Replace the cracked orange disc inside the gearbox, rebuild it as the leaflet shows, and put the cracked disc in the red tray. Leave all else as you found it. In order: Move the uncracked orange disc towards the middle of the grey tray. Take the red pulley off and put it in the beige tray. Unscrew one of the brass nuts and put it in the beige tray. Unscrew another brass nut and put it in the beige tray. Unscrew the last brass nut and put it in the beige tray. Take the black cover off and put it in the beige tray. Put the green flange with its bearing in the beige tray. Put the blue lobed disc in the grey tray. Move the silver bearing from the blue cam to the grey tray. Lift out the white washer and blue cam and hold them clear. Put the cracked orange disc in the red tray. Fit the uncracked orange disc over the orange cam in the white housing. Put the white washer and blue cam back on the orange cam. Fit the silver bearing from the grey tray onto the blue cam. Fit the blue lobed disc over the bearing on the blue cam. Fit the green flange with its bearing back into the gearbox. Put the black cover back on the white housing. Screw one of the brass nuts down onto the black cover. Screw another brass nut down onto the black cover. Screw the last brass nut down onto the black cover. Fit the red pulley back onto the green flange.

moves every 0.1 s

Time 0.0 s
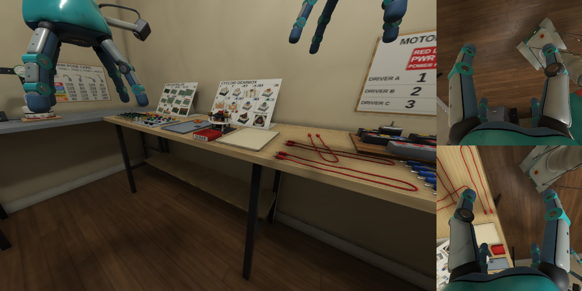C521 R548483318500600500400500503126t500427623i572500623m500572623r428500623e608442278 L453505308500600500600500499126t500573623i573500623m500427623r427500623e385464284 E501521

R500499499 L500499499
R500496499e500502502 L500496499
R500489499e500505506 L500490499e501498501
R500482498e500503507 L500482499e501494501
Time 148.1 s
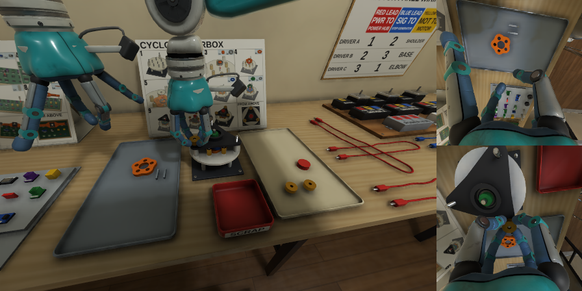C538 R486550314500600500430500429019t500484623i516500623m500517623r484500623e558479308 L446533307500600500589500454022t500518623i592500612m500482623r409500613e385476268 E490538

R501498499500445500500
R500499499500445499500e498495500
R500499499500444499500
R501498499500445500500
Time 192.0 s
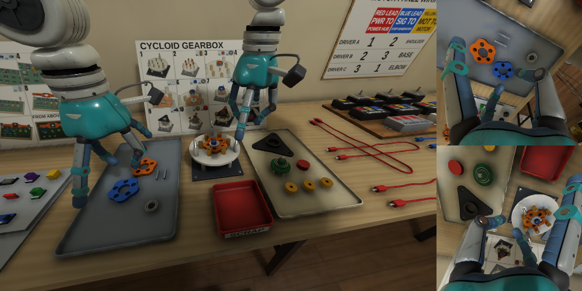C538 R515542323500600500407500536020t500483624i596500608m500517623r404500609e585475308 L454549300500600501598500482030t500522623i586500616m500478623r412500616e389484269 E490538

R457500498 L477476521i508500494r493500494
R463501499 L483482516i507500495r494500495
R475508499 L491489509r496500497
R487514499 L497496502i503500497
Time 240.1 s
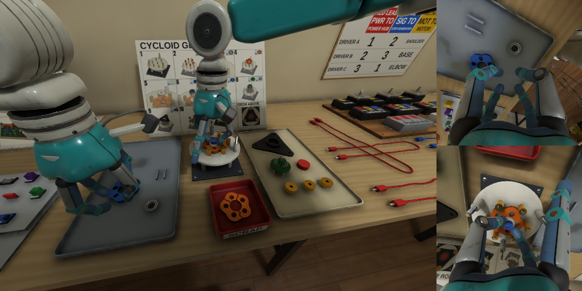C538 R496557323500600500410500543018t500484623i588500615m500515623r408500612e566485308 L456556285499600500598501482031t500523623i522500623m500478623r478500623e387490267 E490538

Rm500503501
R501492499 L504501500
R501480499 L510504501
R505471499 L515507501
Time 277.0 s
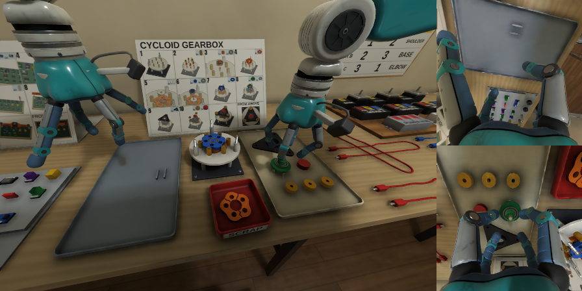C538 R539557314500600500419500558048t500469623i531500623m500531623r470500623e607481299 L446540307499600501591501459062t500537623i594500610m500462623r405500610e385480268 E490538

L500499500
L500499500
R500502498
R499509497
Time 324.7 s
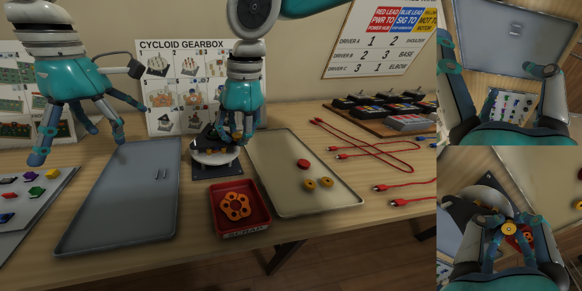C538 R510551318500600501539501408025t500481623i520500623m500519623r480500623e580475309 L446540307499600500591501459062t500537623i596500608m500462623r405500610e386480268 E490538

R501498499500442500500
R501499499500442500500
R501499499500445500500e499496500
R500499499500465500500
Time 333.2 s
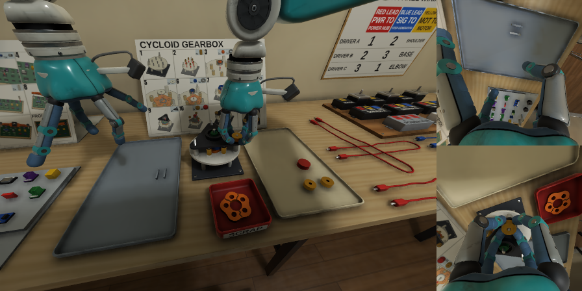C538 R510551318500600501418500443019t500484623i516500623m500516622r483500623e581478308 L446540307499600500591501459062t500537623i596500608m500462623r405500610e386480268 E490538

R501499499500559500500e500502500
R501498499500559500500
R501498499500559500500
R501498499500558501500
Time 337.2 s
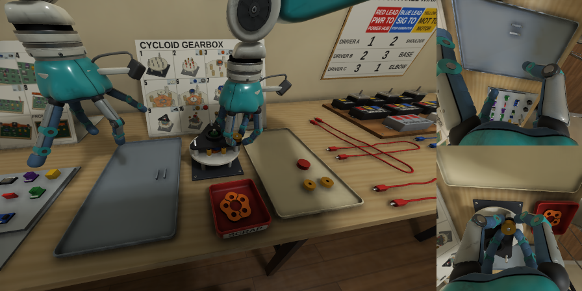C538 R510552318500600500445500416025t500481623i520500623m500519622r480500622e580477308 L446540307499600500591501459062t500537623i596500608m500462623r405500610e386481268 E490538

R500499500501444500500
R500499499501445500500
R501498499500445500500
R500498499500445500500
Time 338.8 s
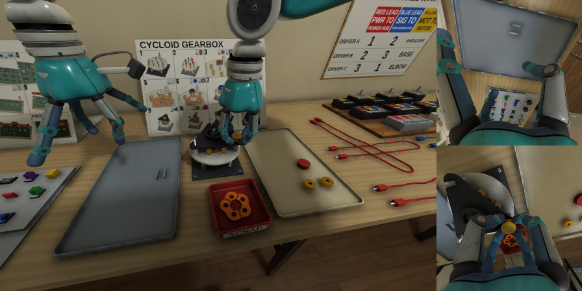C538 R510551318500600501549500413023t500480623i517500624m500516624r482500623e579475309 L446540307499600500591501459062t500537623i596500608m500462623r405500610e386480268 E490538

R500500500500557500500t500515493i481500489m500483490r519500490e499501500
R500500500500557500500t500519490i475500484m500477485r526500485
R500499500500557500500t500517491i476500485
R501499500500558500500r524500486
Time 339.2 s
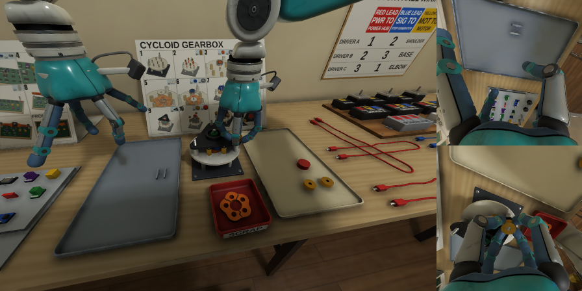C538 R510552318500600500466500406019t500483623i516500623m500515623r484500622e580476308 L446540307499600500591501459062t500537623i596500608m500462623r405500610e386481268 E490538

R501499500500558500500
R501499500500557500500
R501499500500556500500
R501499500500557500500e502503499
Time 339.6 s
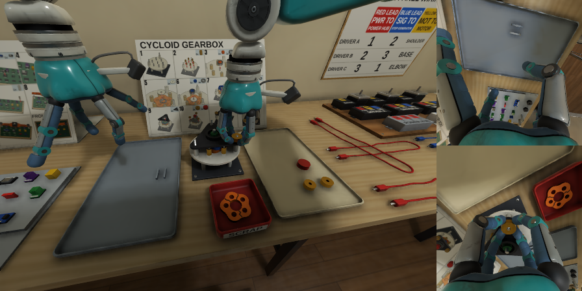C538 R510552318500600500411500454019t500483623i516500623m500515622r484500623e581479308 L446540307499600500591501459062t500537623i596500608m500462623r405500610e386481268 E490538

R501499500500557500500
R502499499500557500500
R502499499500558500500
R502499499500557500500e500503500
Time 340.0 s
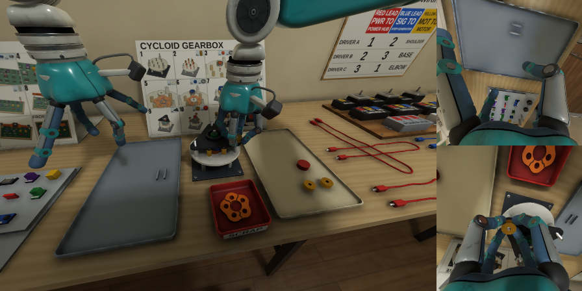C538 R510552318500600501407499538019t500483623i516500623m500515623r484500623e581482308 L446541307499600500591501459062t500537623i596500608m500462623r405500610e386481268 E490538

R501499499500557500500
R500499500500558501500
R498500503500559501500t500509495m499472485r525500485
R499500503500558500500m499472484
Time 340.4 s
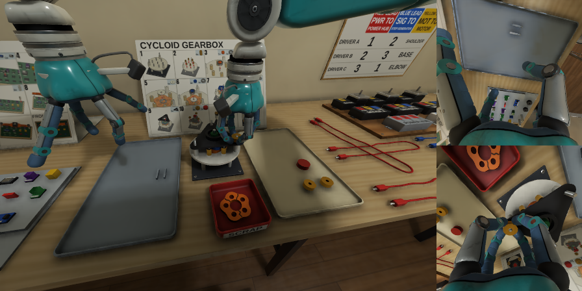C538 R510552317500600500479500598019t500487621i515500623m500519623r484500623e582483307 L446540307499600500591501459062t500537623i596500608m500462623r405500610e386481268 E490538

R500500502500557500500m499473485r523501486
R501500502500558500500t500511494i477501486m499473485r524501486e500505499
R502500502500558500500i477501486m499473485r524501486
R502500501500557500500i477501486m499473485r525501485
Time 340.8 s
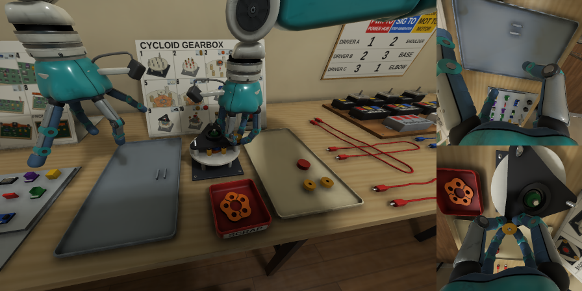C538 R510552318500600500560500580019t500485622i515500623m500517623r484500623e582486307 L446540307499600500591501459062t500537623i596500608m500462623r405500610e386481268 E490538

R501500500500554500500t500513493i477502486m499474484r524502485
R501500499500534500500i477502486m499475484r524502485
Ri477502486m499476485r524502486
Ri477502486m499476485r525502485
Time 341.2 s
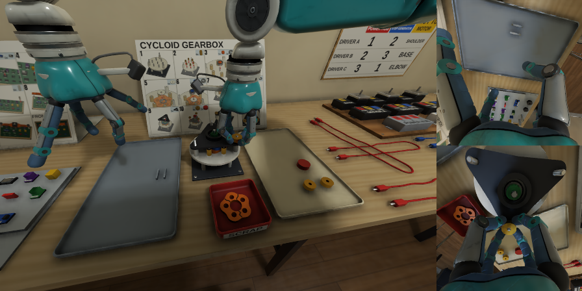C538 R510552318500600500587500550019t500484622i515500623m500517623r483500623e582489306 L446541307499600500591501459062t500537623i596500608m500462623r405500610e386481268 E490538

R501499498500501500500i477502486m499476485r525502485
Ri477502486m499476485r525502485
Ri477502486m499475485r525502485
R501499498500502500500i477502486m498475485r525502485
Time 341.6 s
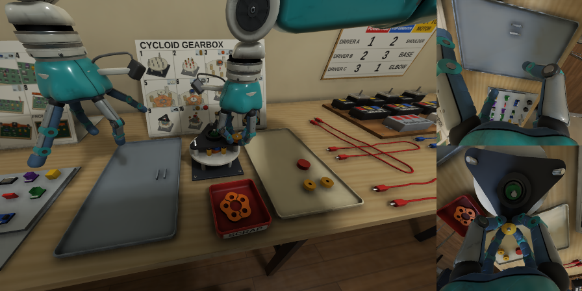C538 R510552318500600500587500549019t500484623i515500623m500516622r483500623e582489306 L446540307499600500591501459062t500537623i596500608m500462623r405500610e386481268 E490538

R501499498500513500500i477502486m498475485r525502485
R501499498500523500500i477502487m498476485r525502485
R500500499500518500500t500515492i477502486m498476485r524502485
Ri477503486m498476486r524502486
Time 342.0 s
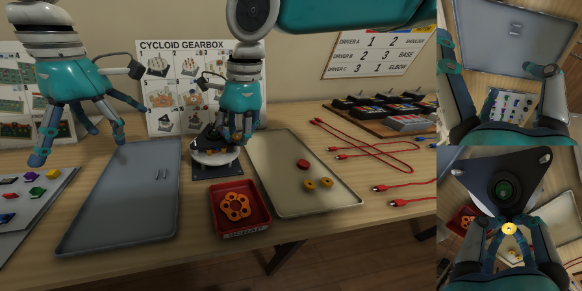C538 R510552318500600501596500528019t500484623i516500623m500516622r484500623e582490306 L446540307499600500591501459062t500537623i596500608m500462623r405500610e386481268 E490538

Ri477503486m498476486r524502486
Ri477503487m498476486r524503486
Rt500511494i482502490m498482490r519502490
Rt500504498i493501497m499493497r507501497
Rt500499500i501500500m500501500r499500500
Rt500498500i502500500m500502500r498500500
Rt500497500i503500500m500503500r497500500
Rt500496500i504500500m500503500r496500500
Rt500495500i506500500m500504500r496500500
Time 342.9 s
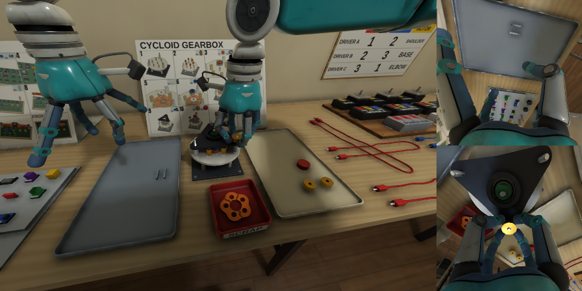C538 R510552318500600501596500527025t500481622i518500622m500520623r480500623e582490306 L446540307499600500591501459062t500537623i596500608m500462623r405500610e386481268 E490538

R500499499t500494501i507500501
R500499499t500494501i507500501
Rt500495501
R500497499t500496501i504500501
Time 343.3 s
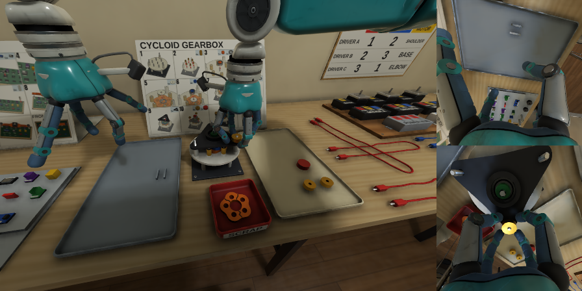C538 R510552318500600500596500527033t500476623i524500623m500522623r477500623e582490306 L446540307499600500591501459062t500537623i596500608m500462623r405500610e386481268 E490538

R501488499500496500500
R503478498500489500500t500506498i492500497m500493497r508500497e504484503
R508478495500474500500t500513495i482500493m500484493r516500493
R513483493500459499500t500503499i496500499m500497499r503500499
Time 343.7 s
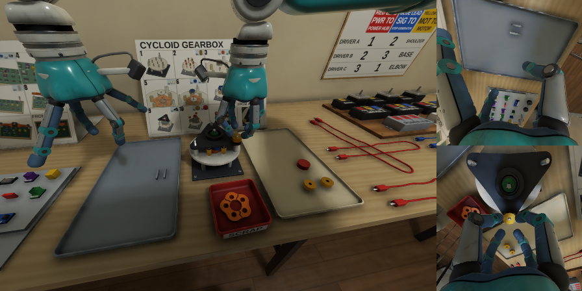C538 R512545317500600500589500546023t500480621i519500621m500516620r484500621e585485307 L446540307499600500591501459062t500537623i596500608m500462623r405500610e386481268 E490538

R516490492500451499500t500497502i505500503m500507503r493500503
R516495492500449500500
R515497492500449500500i505500502r493500502e516491497
R516498492500448500500e515490497
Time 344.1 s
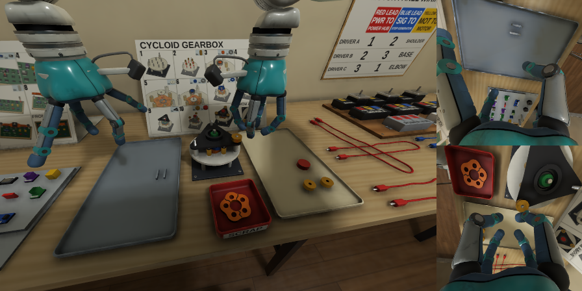C538 R519543314500600501534500594032t500477623i523500623m500522623r478500623e591481306 L446540307499600500591501459062t500537623i596500608m500462623r405500610e386481268 E490538

R517500491500448500500
R520503490500449499500
R523506489500450499500
R526511487500453500500
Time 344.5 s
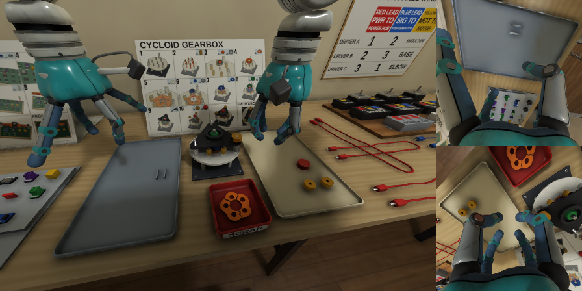C538 R528544310500600501458499591033t500477623i523500623m500523623r477500623e599479303 L446540307499600500591501459062t500537623i596500608m500462623r405500610e386481268 E490538

R531518486500462500500
R535525484500472500500
R534527484500478500500e526504484
R531525485500481500500
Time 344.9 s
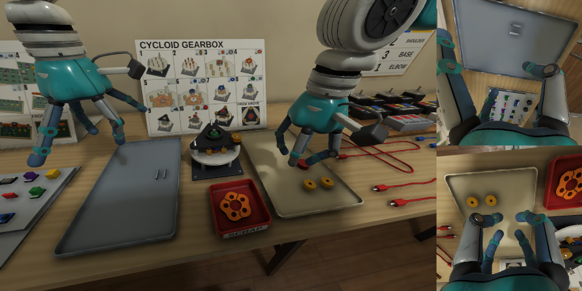C538 R542555304500600501421499562033t500477623i523500623m500523623r477500623e612480296 L446540307499600500591501459062t500537623i596500608m500462623r405500610e385481268 E490538

R526520487500484500500
R521516489500488500500
R512509494500494500500
hold
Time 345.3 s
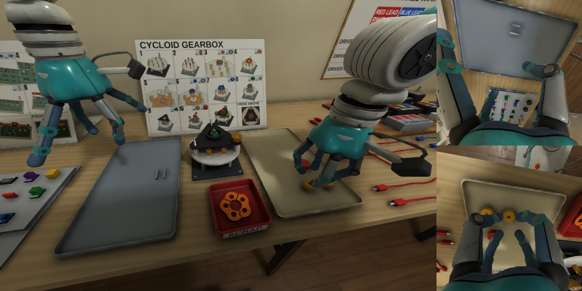C538 R551562300499600501411499546033t500477623i523500623m500523623r477500623e619481291 L446540307499600500591501459062t500537623i596500608m500462623r405500610e385481268 E490538

hold
hold
hold
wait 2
R500502500500507500500
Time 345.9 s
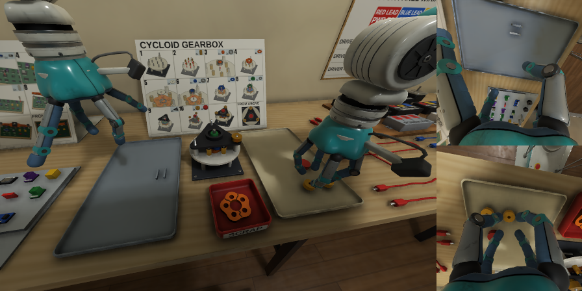C538 R551562300500600501411499547033t500477623i523500623m500523623r477500623e619481291 L446540307499600500591501459062t500537623i596500608m500462623r405500610e386481268 E490538

R500505500500514500500
R500508500500517500500
R500510500500515500500
R500511499500509500500
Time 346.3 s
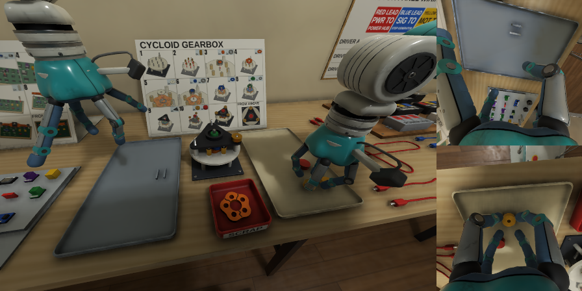C538 R551566300500600501424500565033t500477623i523500623m500523623r477500623e618485291 L446540307499600500591501459062t500537623i596500608m500462623r405500610e386481268 E490538

R500510500500504500500
R500509499
R500506499
R500502500
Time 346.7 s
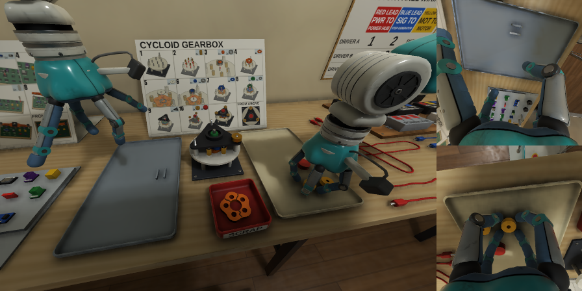C538 R551570300500600500426500568033t500477623i523500623m500523623r477500623e618488291 L446540307499600500591501459062t500537623i596500608m500462623r405500610e386481268 E490538

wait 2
Rt500504500i495500500m500496500r504500500
Rt500505500m500495500r505500500
Rt500505500i495500500m500495500r505500500
Rt500505500i494500500m500495500r505500500
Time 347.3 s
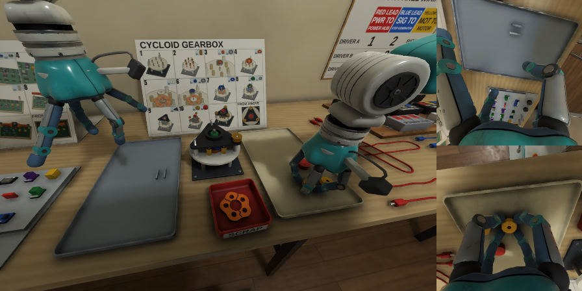C538 R551570300500600500426500568025t500481623i519500623m500519623r481500623e618488291 L446540307499600500591501459062t500537623i596500608m500462623r405500610e386481268 E490538

Rt500506500i494500500m500495500r505500500
Rt500501500i499500500m500499500r505500500
Rt500504497i493500496m500494497r506500497
Rt500510495i485500492m500486493r513500493
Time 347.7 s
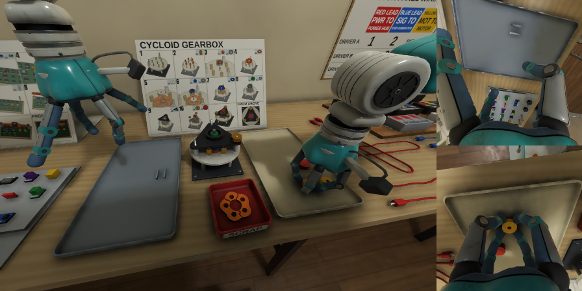C538 R551570300500600500426500568022t500482624i518500624m500518624r483500624e618488291 L446540307499600500591501459062t500537623i596500608m500462623r405500610e386481268 E490538

R500499499t500511494i484500491m500485492r514500492
R500496499t500510495i485500493
R500492499
R500489499
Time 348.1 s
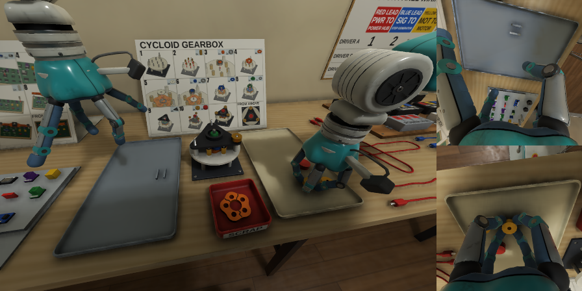C538 R551569300500600500426500568020t500484623i517500623m500517623r484500623e618487291 L446540307499600500591501459062t500537623i596500608m500462623r405500610e386481268 E490538

R500487499
R500485499
R500486499
R500491499
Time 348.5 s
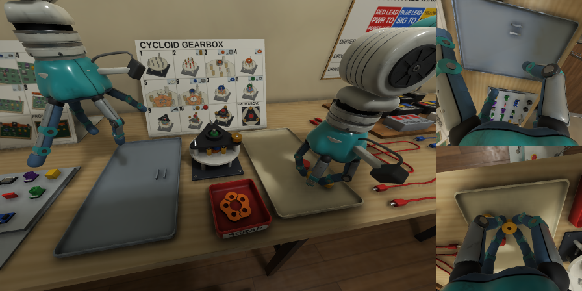C538 R551564300500600501426499568020t500484623i517500623m500517623r484500623e619484291 L446540307499600500591501459062t500537623i596500608m500462623r405500610e386481268 E490538

hold
hold
hold
R493492504500492500500
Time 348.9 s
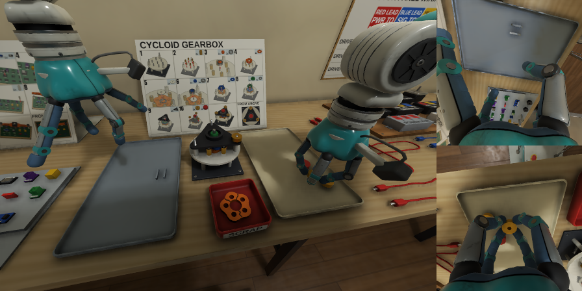C538 R551563300500600500425500567020t500484623i517500623m500517623r484500623e619484291 L446540307499600500591501459062t500537623i596500608m500462623r405500610e386481268 E490538

R486485509500483500500
R479479513500476500500
R475475516500471500500e476483518
R471472518501466500500e472481519
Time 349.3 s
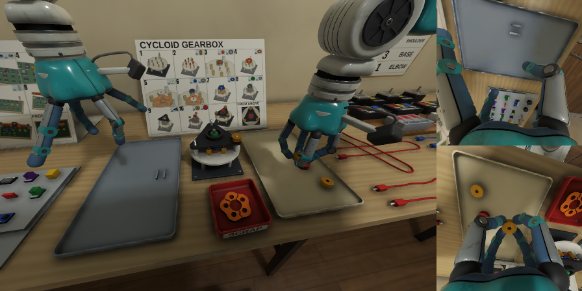C538 R541553307500600500406500533020t500484623i517500623m500517623r484500623e611479297 L446540307499600500591501459062t500537623i596500608m500462623r405500610e386481268 E490538

R468471520501461500500e472485517
R466474522500456500500
R466479522500453499500t500510495i484500492m501485493r514500493
R466486521501452500500t500512495i482500491m501483492r516500492
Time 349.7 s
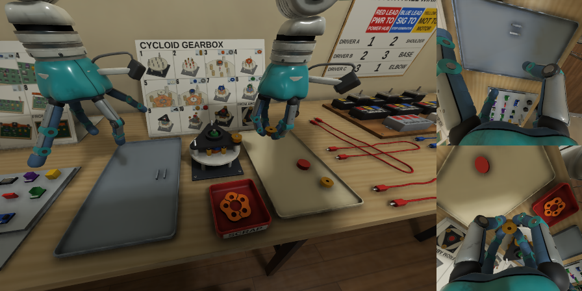C538 R526544316500600500406500467020t500484623i517500623m500517623r484500623e598474304 L446540307499600500591501459062t500537623i596500608m500462623r405500610e386481268 E490538

R467490521501451500500t500513493i480500489m501482490r518500490
R470494520501451500500t500514493m501481490
R470497519501451500500e468499507
R470498519500451500500e466499506
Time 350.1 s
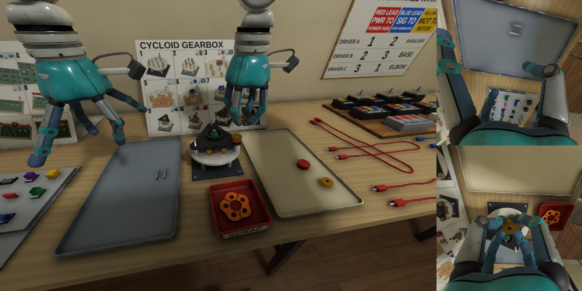C538 R512543325500600500452500412019t500484623i516500623m500516623r484500623e583473308 L446540307499600500591501459062t500537623i596500608m500462623r405500610e386481268 E490538

R470498519500451500500e467501504
R471499519501451500500e468503502
R472499518501452500500e466503501
R474498516501457500500
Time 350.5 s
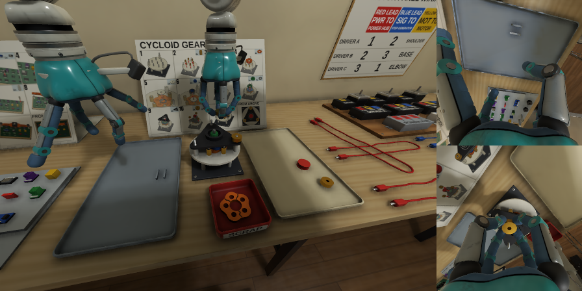C538 R501542333500600500514500401019t500484623i516500623m500516623r484500623e568474309 L446540307499600500591501459062t500537623i596500608m500462623r405500610e386481268 E490538

R479498513501465500500
R488498508501479501500
hold
hold
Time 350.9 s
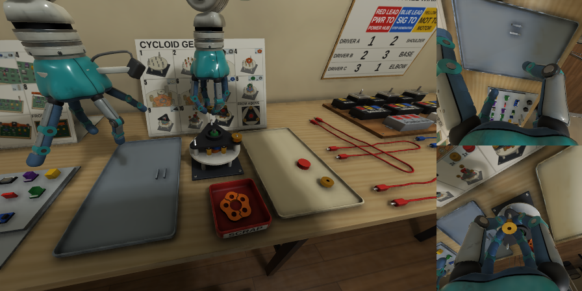C538 R495542337500600500546500411019t500484623i516500623m500516623r484500623e561475309 L446540307499600500591501459062t500537623i596500608m500462623r405500610e386480268 E490538

hold
hold
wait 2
R500500499500493500500
R500502499500485499500
